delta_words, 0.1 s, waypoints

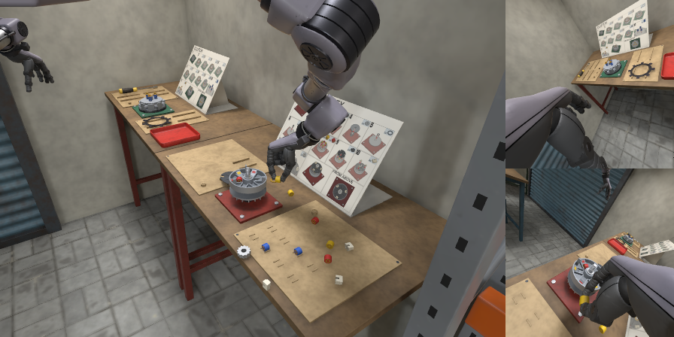R 73 466 767, -7 99 -7, -77 -1 64, 2, tips 14 34 124, 21 57 126, 5 45 63, -12 43 55, -28 40 51. L -776 334 1184, 0 100 0, -6 0 -100, 96, tips 15 12 123, 26 -105 124, 5 -106 125, -16 -106 122, -40 -102 103. Base. Camera 594, 0 50 87, 100 0 0

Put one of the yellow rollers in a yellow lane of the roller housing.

R left 30 away 30 tipaway 1 cw 35 close 2t502511497i499489496m500499501r500499501l500499501 L right 0 tipaway 0 B500500500
